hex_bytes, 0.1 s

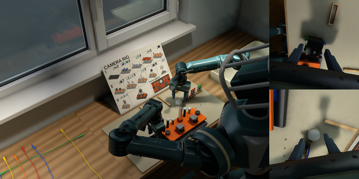R 197 1130 1214, 0 100 1, -92 0 38, 53. L 41 1117 926, 0 100 0, -53 0 85, 60. Base. Camera 1188, -3 65 76, 100 5 0

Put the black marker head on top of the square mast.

8008008008008008008417FA7FE86C800800800745800800800
